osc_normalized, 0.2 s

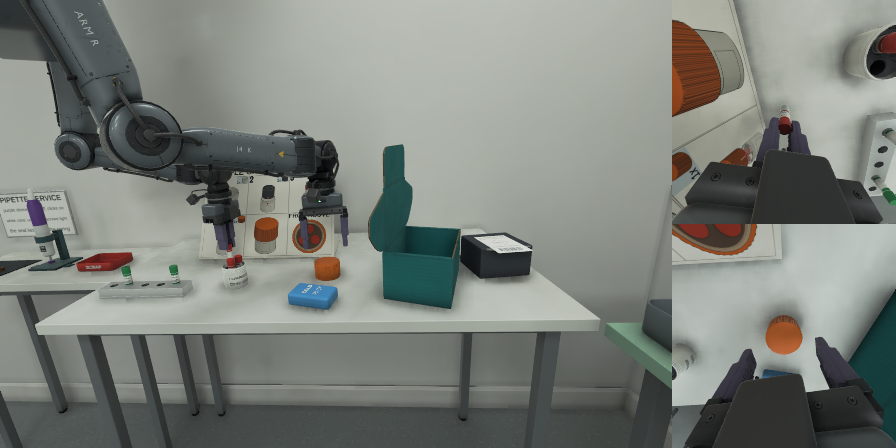R 473 -155 91, 1 0 -100, 87 -49 1, 86. L 285 91 65, 0 0 -100, -83 -55 0, 17. Base. Camera 118 -811 330, 49 83 -25, 85 -52 -6

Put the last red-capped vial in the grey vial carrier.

[0.000, 0.000, 0.000, 0.000, 0.000, 0.000, -0.82, 0.000, -0.001, 0.022, 0.000, 0.000, 0.000, 0.72, 0.000, 0.000, 0.000]
